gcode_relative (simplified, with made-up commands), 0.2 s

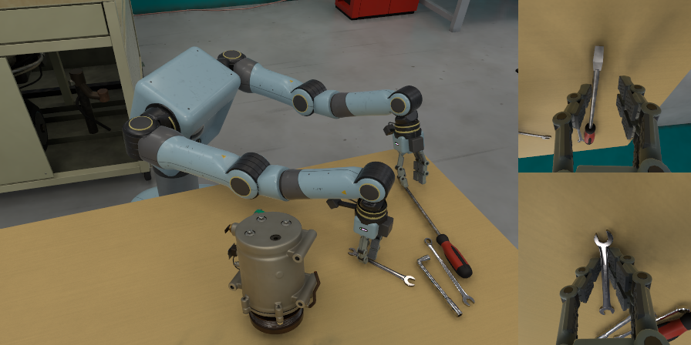R 782 -253 10, 10 -1 -100, 12 99 0, 10. L 818 40 37, 34 -18 -92, 70 71 12, 34. Camera 851 -938 824, -35 67 -65, 88 47 1

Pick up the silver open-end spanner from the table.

T1 G91 G1 X0.2 Y0.3 Z0.0 A0.0 B0.0 C0.0 S0.0
T2 G91 G1 X-2.7 Y-2.7 Z0.4 A2.8 B-0.1 C-3.1 S33.6
